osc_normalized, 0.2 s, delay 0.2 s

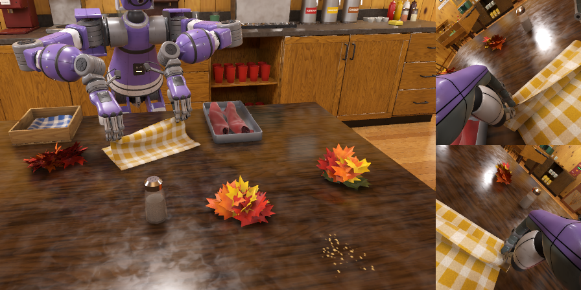R 655 -166 830, 3 1 -100, 97 26 3, 0, tips 15 47 121, 22 54 124, 4 56 124, -13 53 122. L 587 45 835, 3 0 -100, -100 -9 -3, 0, tips 16 -45 122, 22 -58 126, 4 -55 124, -12 -52 122. Base. Camera 1648 -202 1258, -84 31 -44, 35 94 0

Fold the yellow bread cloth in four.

[-0.047, -0.015, -0.050, -0.005, 0.019, 0.000, 1.00, 0.000, 0.000, 0.000, 0.000, 0.000, 0.000, 0.000, 0.000, 0.000, 0.000, 0.000, 0.000, -0.053, -0.015, -0.052, -0.004, 0.023, 0.001, 1.00, 0.000, 0.000, 0.000, 0.000, 0.000, 0.000, 0.000, 0.000, 0.000, 0.000, 0.000, 0.000, 0.000, 0.000, 0.000]
